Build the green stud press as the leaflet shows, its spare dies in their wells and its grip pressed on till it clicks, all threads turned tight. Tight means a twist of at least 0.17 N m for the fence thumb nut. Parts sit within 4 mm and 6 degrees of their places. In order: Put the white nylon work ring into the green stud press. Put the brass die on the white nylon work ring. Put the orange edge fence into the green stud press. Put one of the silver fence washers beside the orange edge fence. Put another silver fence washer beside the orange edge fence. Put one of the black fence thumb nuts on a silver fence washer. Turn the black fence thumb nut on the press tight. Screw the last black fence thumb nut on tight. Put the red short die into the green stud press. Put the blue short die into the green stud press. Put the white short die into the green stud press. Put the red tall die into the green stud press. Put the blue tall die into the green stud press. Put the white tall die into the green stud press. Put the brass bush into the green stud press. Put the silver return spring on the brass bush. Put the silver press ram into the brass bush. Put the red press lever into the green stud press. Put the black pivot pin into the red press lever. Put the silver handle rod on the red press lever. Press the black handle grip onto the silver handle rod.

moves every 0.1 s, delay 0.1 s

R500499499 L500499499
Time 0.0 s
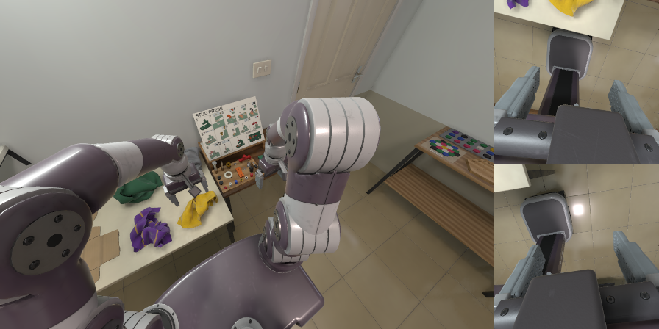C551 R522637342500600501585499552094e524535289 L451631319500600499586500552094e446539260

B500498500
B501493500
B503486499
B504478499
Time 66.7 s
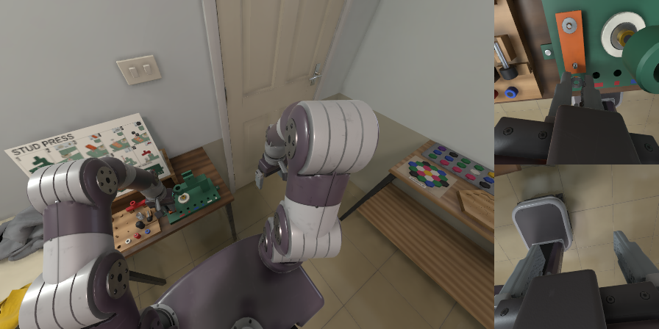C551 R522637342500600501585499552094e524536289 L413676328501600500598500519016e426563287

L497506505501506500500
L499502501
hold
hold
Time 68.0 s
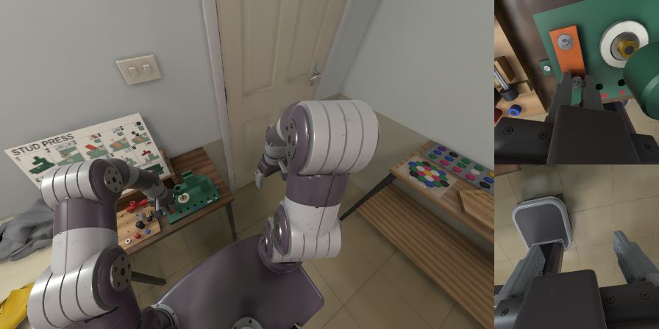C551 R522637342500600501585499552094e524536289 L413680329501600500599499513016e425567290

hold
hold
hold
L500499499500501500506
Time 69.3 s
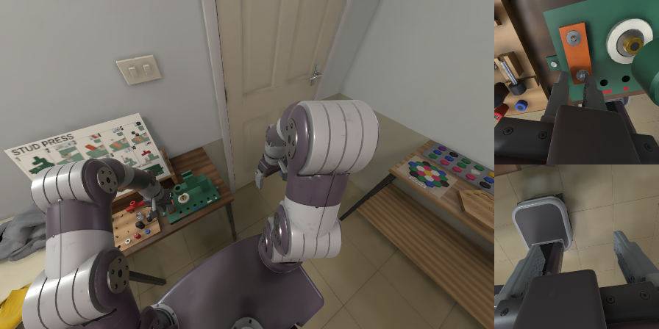C551 R522637342500600501585500552094e524536289 L408676326501600500598499517023e421563286

L456485472500489501500
L455485472500489501500
L455487472499489501500
L454490471499488500500
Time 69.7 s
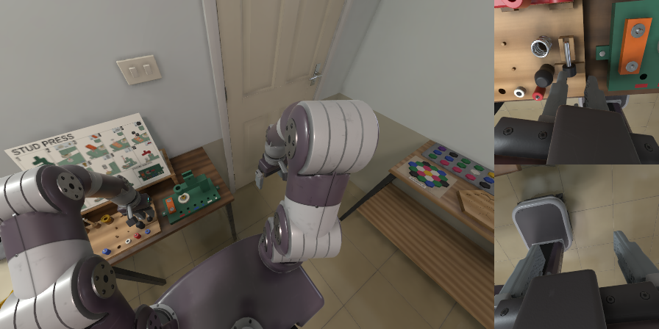C551 R522637342500600501585500552094e524536289 L390671315500600501595499532025e412559277

L453493471499488500503
L453496471500488501500
L453500471499488501500
L453503470499488501500
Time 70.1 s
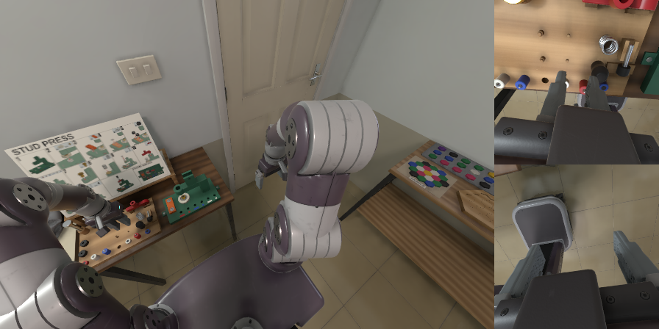C551 R522637342500600501585499552094e524536289 L371668304501600501588499548028e402560270

L453506471499489501503
L454509472500489501500
L455511472500488501500
L456511472500488501500
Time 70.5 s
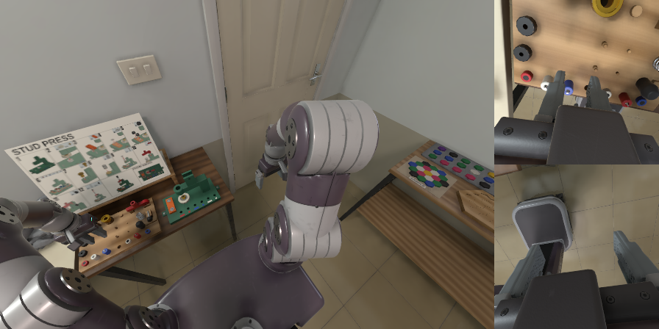C551 R522637342500600501585499552094e524536289 L352672292501600500579499562031e391566264

L463512477499491501500
L475515484499494501500
L487513491500496501500
L495506496
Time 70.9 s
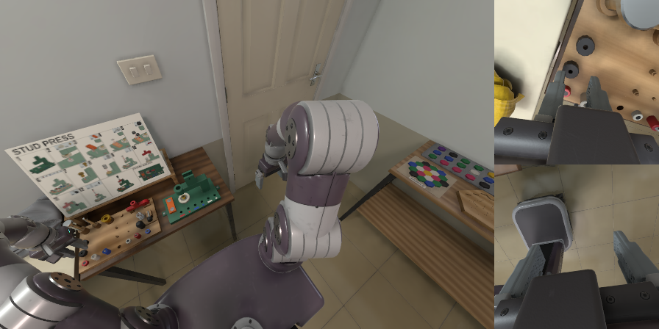C551 R522637342500600501585499552094e525536289 L338677284501600500571500571031e384573261

hold
hold
hold
hold
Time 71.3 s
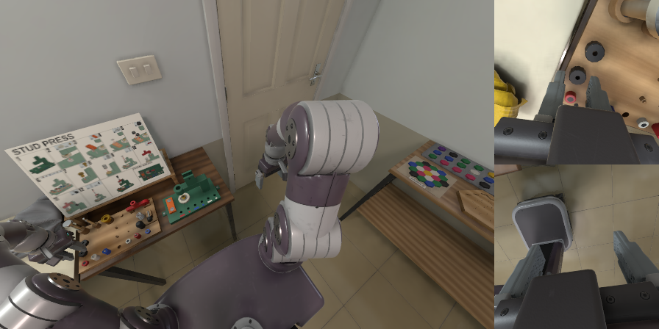C551 R522637342500600501585499552094e524536289 L337678283500600500570500571031e383574261

L501504500
L502508500
L502509500
L501508500
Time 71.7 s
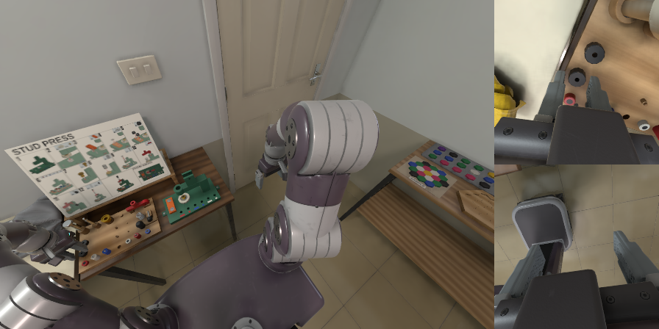C551 R522637342500600501585499552094e524536289 L338681284500600500570500571031e382575261

L501506500
L501504500
hold
hold
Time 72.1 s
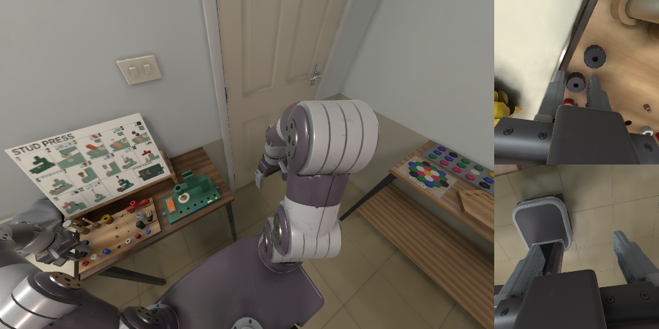C551 R522637342500600501585499552094e524536289 L338683284500600500570500571031e382577262

L501499499500500500484
hold
hold
hold
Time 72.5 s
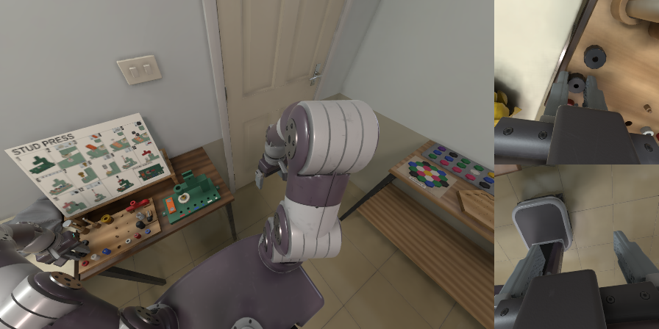C551 R522637342500600501585499552094e524536289 L338683284500600500570500571023e382577262

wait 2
L500493500
L502488501
L512485509500498500500
L523486518500495500500
L533484526500492500500
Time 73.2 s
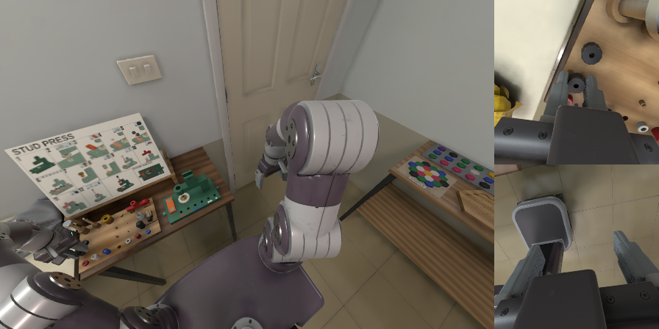C551 R522637342501600501585499552094e525536289 L341679286500600500568500573023e386572264

L538483530500491499500
L541482532500491499500
L542483533500491499500
L542485533501491499500
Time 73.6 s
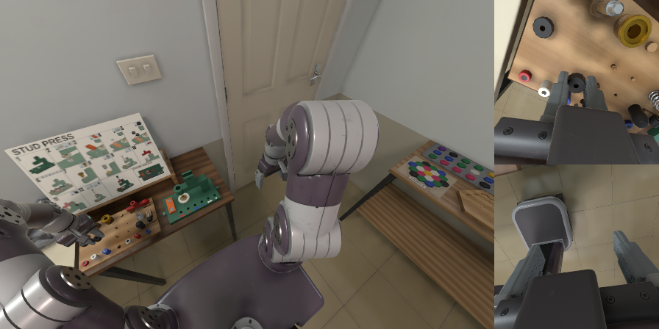C551 R522637342501600501585499552094e524536289 L356673299500600499559501581023e396565270

L542488534501490499500
L543492535500490499500
L543495535500490500500
L543499535501490500500
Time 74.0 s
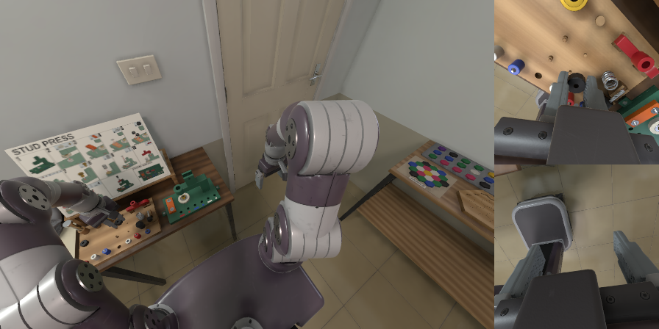C551 R522637342501600501585499552094e524536289 L373668313500600499547501588023e407562277

L544502534501490499500
L543505534501490499500
L543507534501490499500
L541508534501491499500
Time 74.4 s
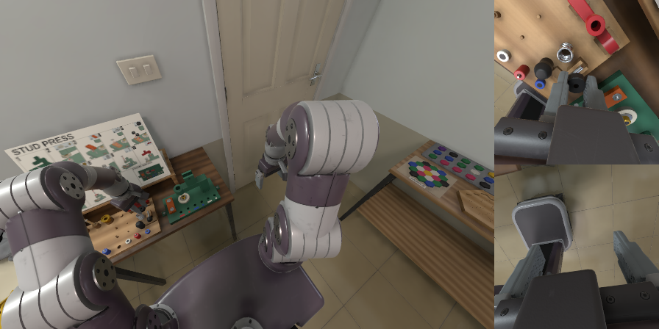C551 R522637342500600501585499552094e524536289 L390670328500600499533501594023e416565285

L539509531500492499500
L530512524500493500500
L519514515501495500500
L509510506
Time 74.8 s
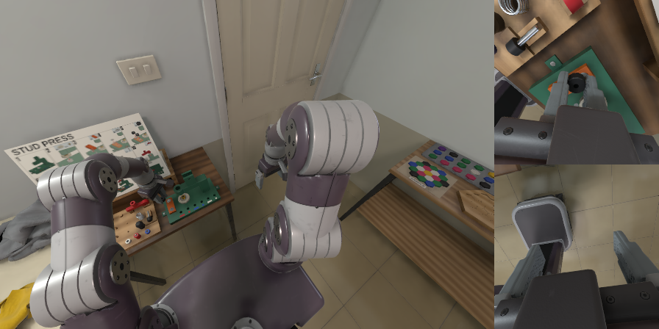C551 R522637342500600501585499552094e524536289 L404674339500600499523501597023e422570292

hold
hold
hold
L500499500
